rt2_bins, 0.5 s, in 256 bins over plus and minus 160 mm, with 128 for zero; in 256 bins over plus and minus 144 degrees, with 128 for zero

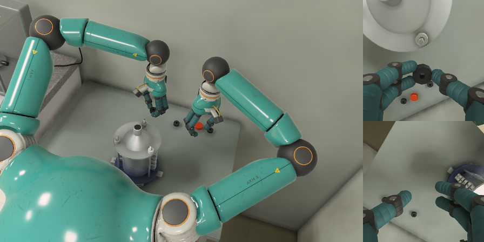R 412 -185 263, 0 0 -100, -73 69 0, 31, tips 0 -25 145, 12 23 146, -12 24 147. L 450 -5 230, 1 0 -100, 48 87 0, 18, tips 0 18 145, 12 -16 146, -12 -18 146. Base. Camera -238 -270 999, 65 15 -74, 35 -93 12

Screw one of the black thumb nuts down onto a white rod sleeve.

0 158 86 128 128 128 128 193 128 128 128 128 128 128 128 128 128 102 140 150 128 128 141 249 128 128 128 128 128 128 128 128 128 128 128 128
